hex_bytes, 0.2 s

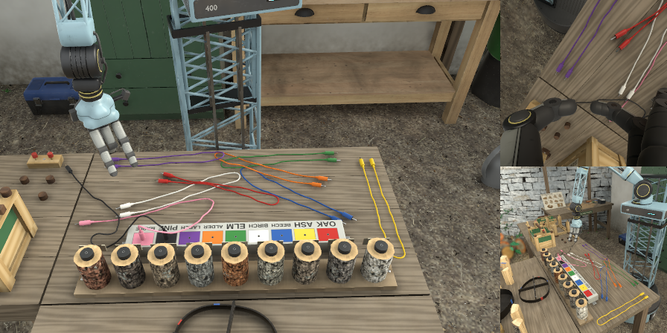R -427 804 951, -6 100 5, 61 7 -79, 21, tips 0 -23 158, 30 124 158, 0 21 160, -30 124 158. Camera 1751, -1 69 73, 100 1 0

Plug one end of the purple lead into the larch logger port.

88078383772077D76BDB480080080080080080080080D806800800800
